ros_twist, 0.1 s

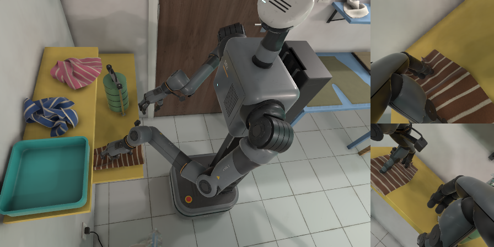R 381 -190 104, 21 4 -98, 96 21 21, 48, tips 17 15 124, 26 79 125, 6 79 124, -13 40 67. L 552 -6 15, 2 -1 -100, -100 -1 -2, 96, tips 17 13 122, 29 -103 125, 6 -109 124, -13 -40 66. Base. Camera 456 503 1026, -21 -53 -82, -97 18 14

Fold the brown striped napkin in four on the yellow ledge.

right_twist: {linear: {x: 0.000, y: 0.000, z: 0.000}, angular: {x: 0.00, y: 0.00, z: 0.00}}
right_gripper: {position: 0.047}
right_thumb: {thumb_x: 0.000, thumb_y: 0.000, thumb_z: 0.000}
right_index: {index_x: 0.000, index_y: 0.000, index_z: 0.000}
right_middle: {middle_x: 0.000, middle_y: 0.000, middle_z: 0.000}
right_ring: {ring_x: 0.000, ring_y: 0.000, ring_z: 0.000}
left_twist: {linear: {x: -0.045, y: 0.005, z: 0.000}, angular: {x: 0.00, y: 0.00, z: 0.00}}
left_gripper: {position: 0.096}
left_thumb: {thumb_x: 0.000, thumb_y: 0.000, thumb_z: 0.000}
left_index: {index_x: 0.000, index_y: 0.000, index_z: 0.000}
left_middle: {middle_x: 0.000, middle_y: 0.010, middle_z: -0.007}
left_ring: {ring_x: 0.000, ring_y: 0.000, ring_z: 0.000}
cmd_vel: {linear: {x: 0.000, y: 0.000}, angular: {z: 0.00}}
